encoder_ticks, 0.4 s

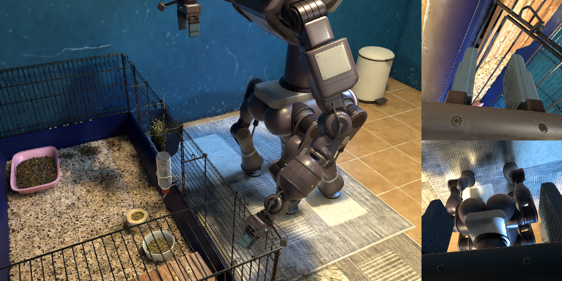R joints 127 66 -60 140 100 -98 104, 539 -96 882, 0 0 -100, 0 -100 0, 94. L joints 33 34 -4 61 -41 -2 2, 580 481 287, 73 9 -68, 63 29 72, 31. Torso joints 16. Camera 1097 1265 1316, -37 -76 -54, -90 43 1
3488,2797,1360,3646,3181,937,3232,94,2427,2435,2007,2746,1579,2029,2065,31,16

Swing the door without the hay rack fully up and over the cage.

3488,2797,1360,3646,3181,937,3232,94,2490,2428,2003,2669,1500,2100,1977,31,16
